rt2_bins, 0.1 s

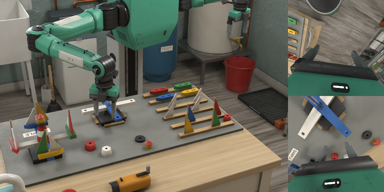R 510 -560 949, 0 -1 -100, 78 63 0, 59. L 470 261 1095, 0 1 -100, 0 100 1, 110. Base. Camera 1748 -1349 1833, -68 55 -48, 62 78 1

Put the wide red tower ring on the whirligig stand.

0 132 119 125 128 128 104 118 128 128 128 128 128 128 0 128 128 128
